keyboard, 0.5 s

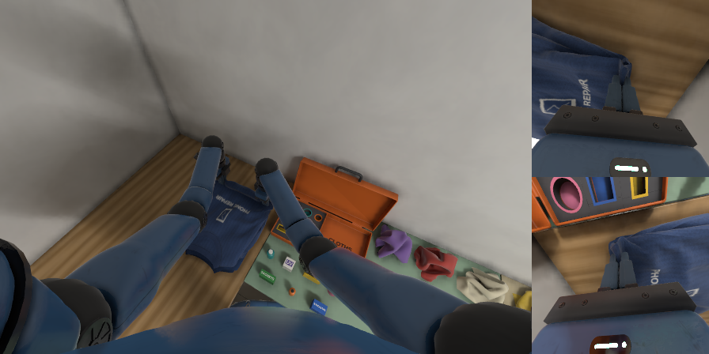R 2 794 442, 0 100 0, -48 0 -87, 7. L -195 796 550, 0 100 0, 49 1 87, 6. Base. Head 3 54. Camera 1687, 0 81 58, 100 0 0

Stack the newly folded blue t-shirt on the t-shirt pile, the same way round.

R> d2 f6 w2 x3 L> d2 f5 w2 x1
